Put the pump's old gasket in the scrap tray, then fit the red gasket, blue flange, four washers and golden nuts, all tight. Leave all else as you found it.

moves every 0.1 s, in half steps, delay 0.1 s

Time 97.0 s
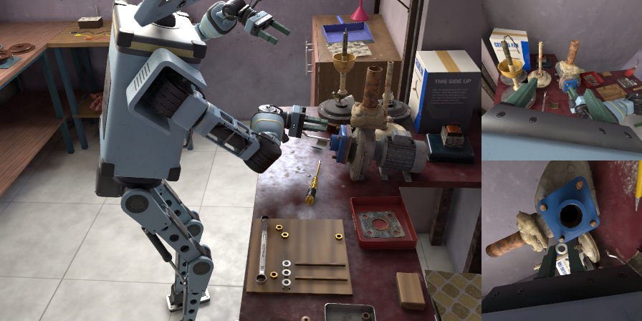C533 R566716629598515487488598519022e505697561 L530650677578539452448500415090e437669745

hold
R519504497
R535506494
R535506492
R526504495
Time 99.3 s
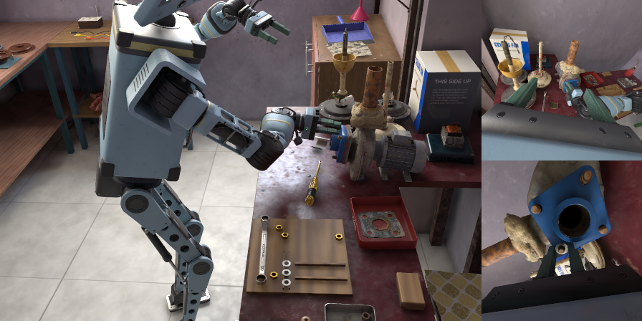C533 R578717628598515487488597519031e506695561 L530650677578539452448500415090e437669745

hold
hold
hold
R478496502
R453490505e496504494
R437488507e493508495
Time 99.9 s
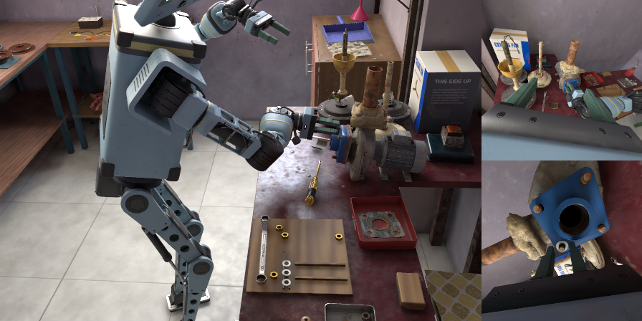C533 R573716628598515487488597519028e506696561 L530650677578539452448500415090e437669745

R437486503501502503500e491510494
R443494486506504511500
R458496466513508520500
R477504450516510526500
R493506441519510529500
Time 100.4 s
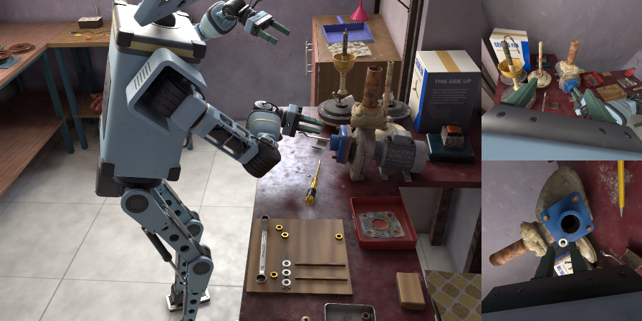C533 R560715622594529484476593527028e504699554 L530650677578539452448500415090e437669745

R500510440521510530500
R500510440518512531500
R500510440518512531500e498500452
R500508440520510532500
R498508439520510532500
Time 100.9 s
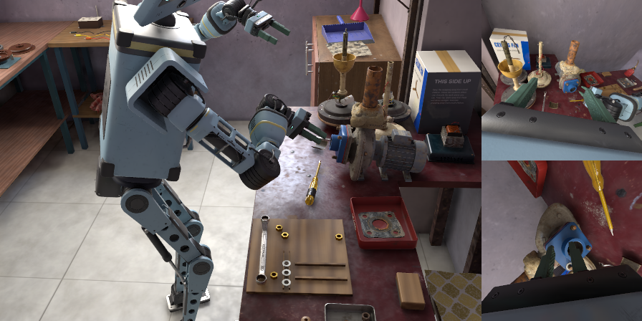C533 R560717606580558484455576546028e502700540 L530650677578539452448500415090e437669745

R498508439519512529500
R496510438519512529500
R493510435518510531500
R491508430517510533500
R487508424518510531500
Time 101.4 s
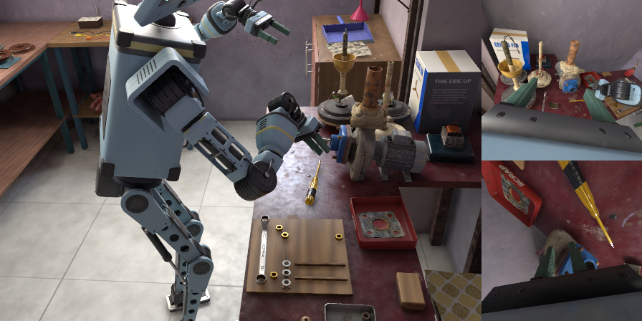C533 R558720588558580489441551563028e498700527 L530650677578539452448500415090e437669745

R481510417516510530500e477490433
R477512411515510532500e475486428
R474510404513510531500
R467512399512508529500
R461510398511508526500
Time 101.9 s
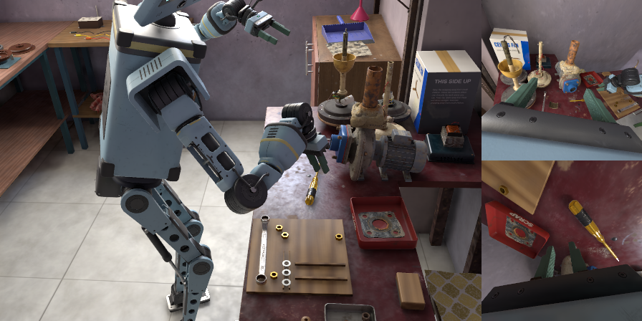C533 R551722564533594497437524574028e490697507 L530650677578539452448500415090e437669745

R459510398508506523500
R456510399505504519500
R456512401502502516500
R454512400500502515500
R452512399499502513500
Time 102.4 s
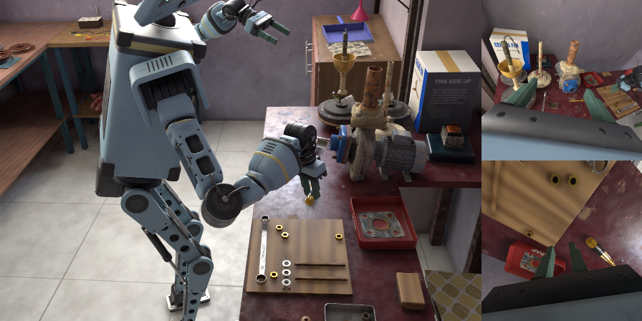C533 R538726534515599501437508577028e474687485 L530650677578539452448500415090e437669745

R449512400500500511500e430444438
R448510402500500511500e429450450
R448510402497500512500e428464465
R449510400497500512500
R450516403497500512500
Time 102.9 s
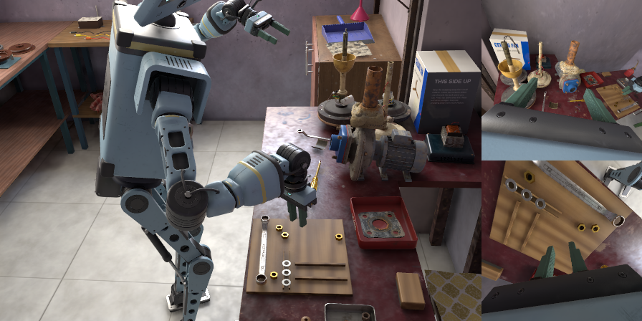C533 R526728510506600501436503576028e454675473 L530650677578539452448500415090e437669745

R454522409498502510500
R466536435499502508500
R478554463
R491558486
R498548495
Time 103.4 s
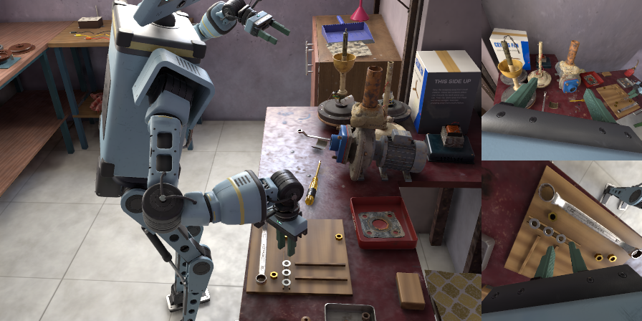C533 R519740495500600501436500577028e444677474 L530650677578539452448500415090e437669745

R500528500
hold
hold
hold
R502502501
R502506501
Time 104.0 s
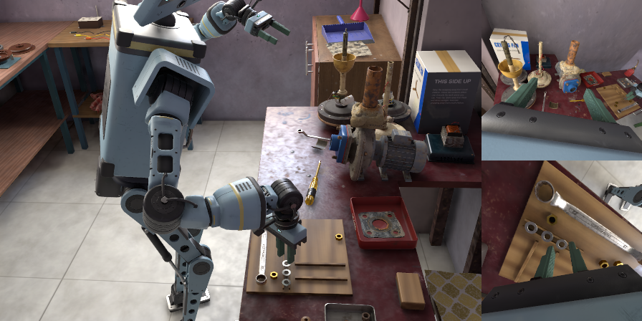C533 R519743495500600500436500577028e445678474 L530650677578539452448500415090e437669745

R502510501
R500512500
R500510500
R502510501
R502510501
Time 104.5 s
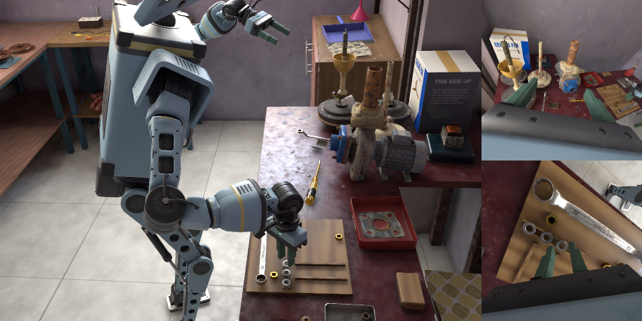C533 R519745495500600500436500577028e445679475 L530650677578539452448500415090e437669745

R500510500
R500510500
R500512500
R500508500
R500504500
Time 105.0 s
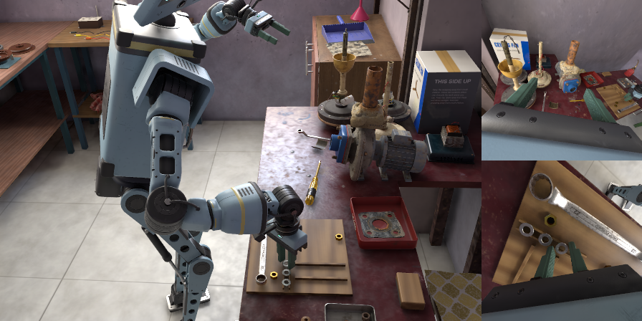C533 R519748495500600500436500577028e445680475 L530650677578539452448500415090e437669745

hold
R500500500
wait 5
R500500500500500500496
hold
R500500500500498500496
hold
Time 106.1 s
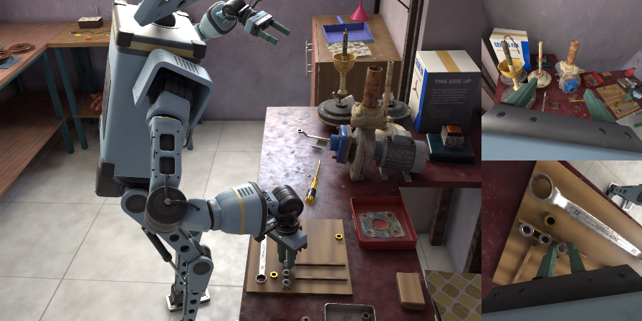C533 R519748495500600500436500577022e445680475 L530650677578539452448500415090e437669745

R500500500500500500496
hold
hold
R500474500
R502448501
R506436507498498499500
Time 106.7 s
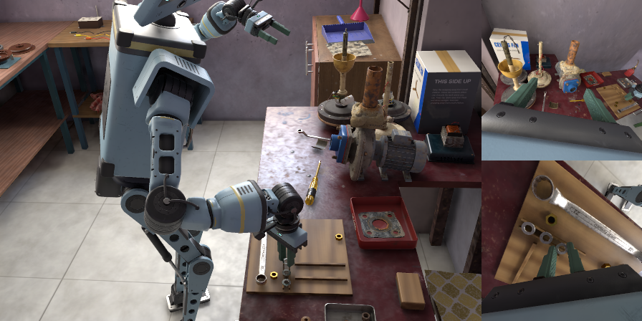C533 R519741495500600500436500577022e445678474 L530650677578539452448500415090e437669745

R510436517497496497500
R529448542494488487500
R546462568493482480500
R559472584490478477500
R563478590489476474500
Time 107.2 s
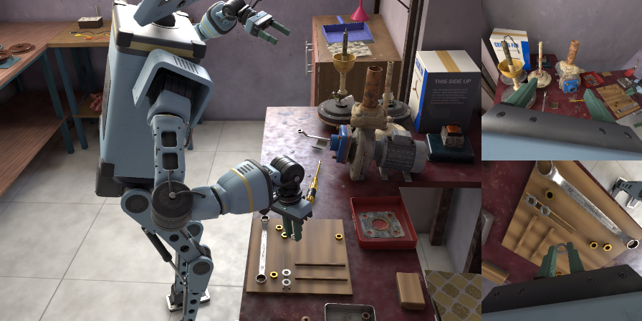C533 R528730509514599495428514568022e454674473 L530650677578539452448500415090e437669745

R564480594490474472500e569506515
R562480593490474472500e564532530
R562480593490474472500e558550543
R559480595490476472500e555560552
R553480594488476471500
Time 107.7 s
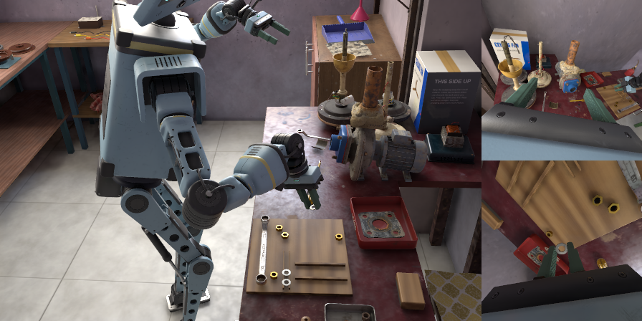C533 R546724536543590490421542545022e471682482 L530650677578539452448500415090e437669745

R547480594486478471500
R541478592485480473500
R534480589482480474500
R528482586482480474500
R522484586483482472500
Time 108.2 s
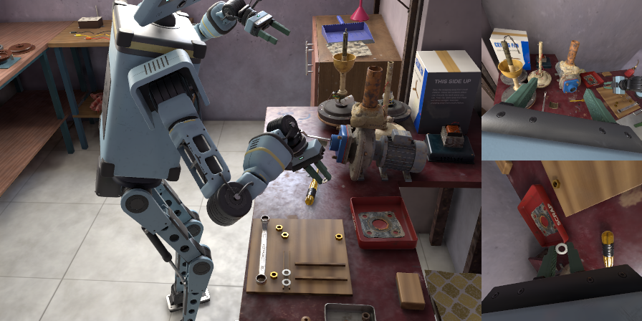C533 R555719558564576488427565524022e484695499 L530650677578539452448500415090e437669745

R516484584481484471500
R510484584479484472500
R504484583476486473500
R497486583477488471500
R491484582477488471500
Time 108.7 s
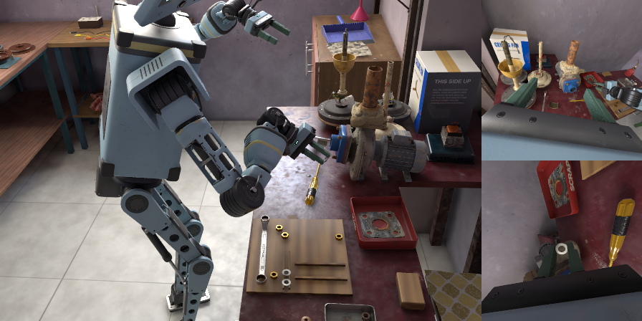C533 R557715581583554485446584500022e491702517 L530650677578539452448500415090e437669745

R487484583477490471500
R485484582477490471500
R485486582477490471500
R488488579477490471500
R496490576478490474500
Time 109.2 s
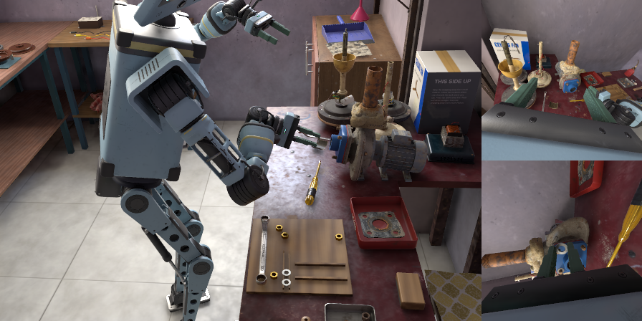C533 R553711603595526484471593476022e494706536 L530650677578539452448500415090e437669745

R520502553484492481500e519492540
R545514527490494487500
R555520507
R546518497
R526508495
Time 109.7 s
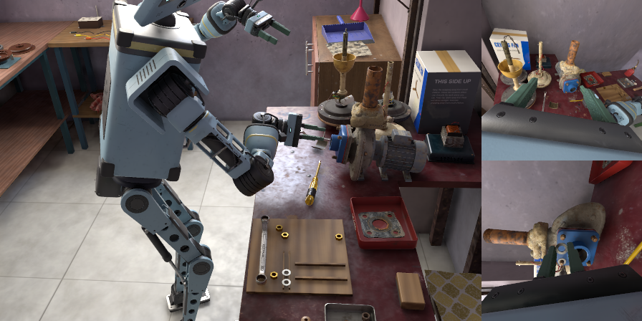C533 R563713610598514486482593467022e498704542 L530650677578539452448500415090e437669745

R508504497500500500500
hold
hold
R517502496
R533504494
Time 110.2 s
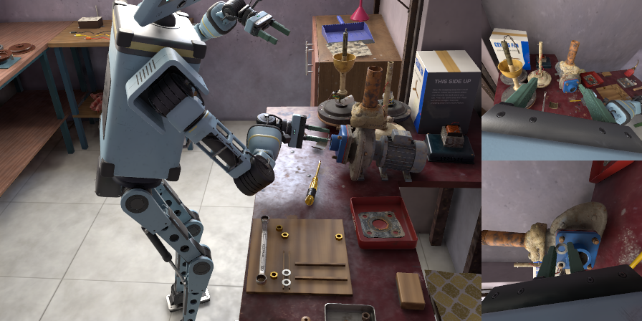C533 R565714610598514486482593467022e499704541 L530650677578539452448500415090e437669745

R535504494
R526504495
R514502497
R504500500
hold
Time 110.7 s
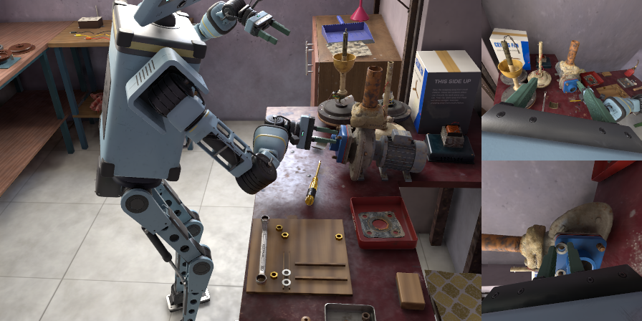C533 R571715609598514486482593467022e500703541 L530650677578539452448500415090e437669745

hold
R500500500
R504500500
R507502498
R509502499
R509502499
R509500499
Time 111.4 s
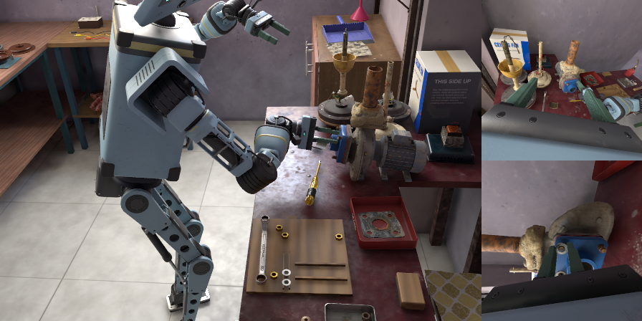C533 R573715609598514486482593467022e500702542 L530650677578539452448500415090e437669745

R510502497
R512502498
R509502499
R504500500
hold
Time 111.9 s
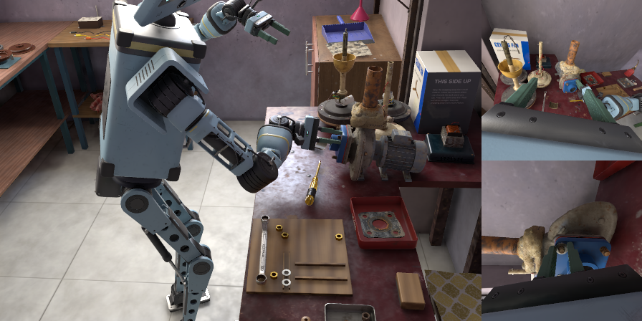C533 R575715608598514486482593467022e501702542 L530650677578539452448500415090e437669745

hold
R502500501500500500510
R502500501500500500506
hold
hold
hold
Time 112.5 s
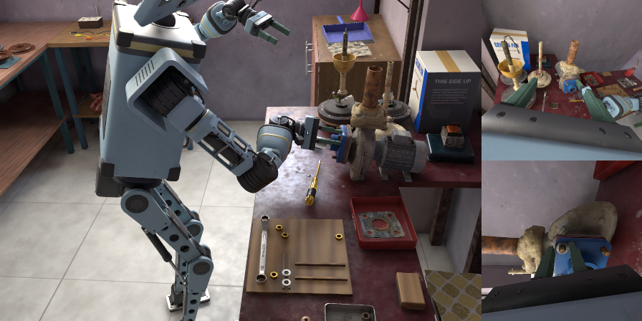C533 R575715608598514486482593467028e501702542 L530650677578539452448500415090e437669745

hold
R478496502
R453490505e493506497
R437488507e488508497
R437486503501502503500e486510497
R448492479507506509500
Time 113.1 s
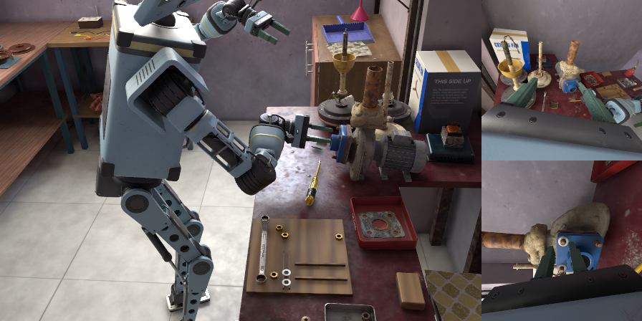C533 R563713609598515486481593467028e498703541 L530650677578539452448500415090e437669745

R465500452513510516500
R489504429518514520500
R507510417518516524500
R516512412519516527500
R516512412522516526500e493486437
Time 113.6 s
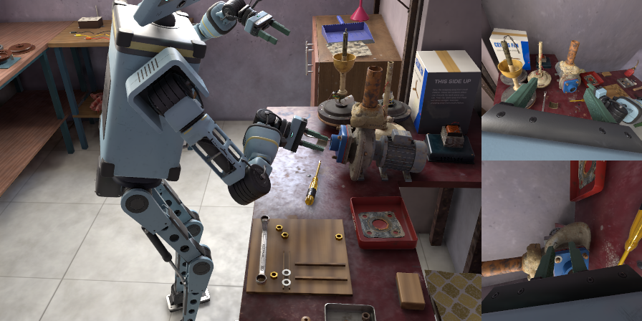C533 R561715588589540478457589488028e494704528 L530650677578539452448500415090e437669745

R513512413522516526500
R511510412519516527500
R507510412519516527500
R503512411522516526500
R497514411520518525500
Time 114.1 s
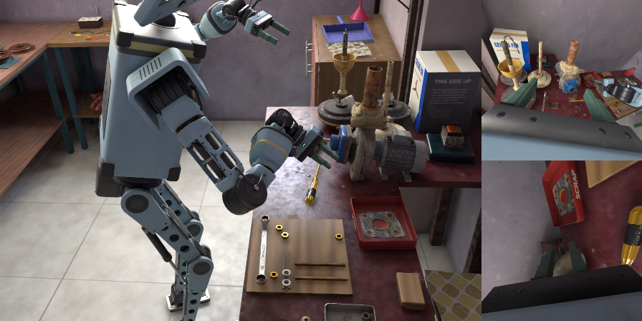C533 R563718564573565477436576513028e490700511 L530650677578539452448500415090e437669745

R492512411519518527500
R484512410519518527500
R478512409520518525500
R470514408520520525500
R461514407518520526500
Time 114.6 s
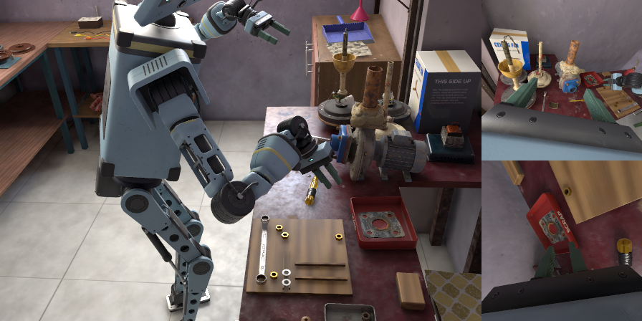C533 R558721542553582479425557535028e482693495 L530650677578539452448500415090e437669745

R453516406518520526500
R447516406518520526500e447446432
R440516407516520524500
R434514411515520523500
R431514414515520523500e434452455
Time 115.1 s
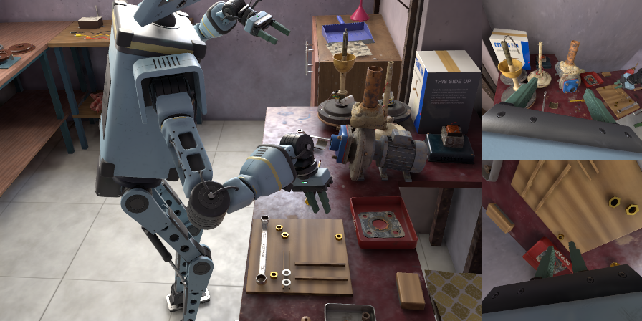C533 R543725517529595486423532556028e467678477 L530650677578539452448500415090e437669745

R431514414515520523500e427474471
R429514414513520522500e424496485
R429514414513520522500
R432518417513520522500
R438520424512518520500
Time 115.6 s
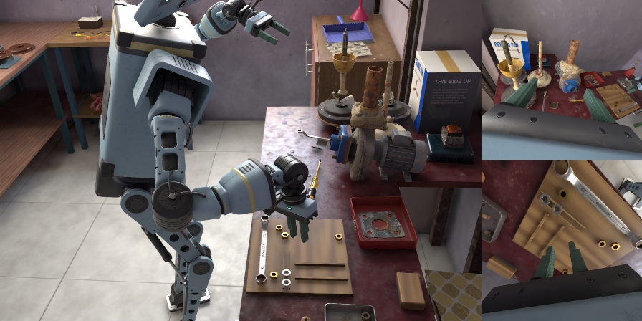C533 R525729495507600496431508572028e447676473 L530650677578539452448500415090e437669745

R455538446507512514500
R473554470503508508500
R490558487500504504500
R497548497
R500528500
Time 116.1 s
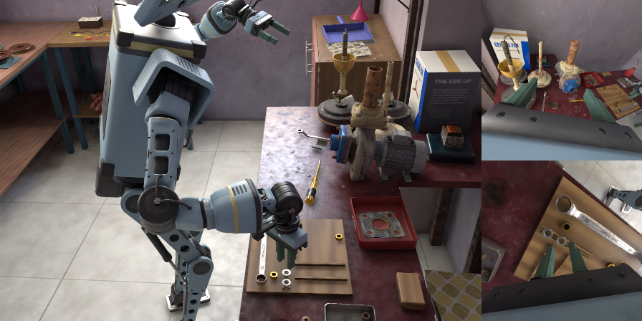C533 R518741487499600500436500577028e442680475 L530650677578539452448500415090e437669745

hold
hold
hold
R500502500
R500506500
R502510501
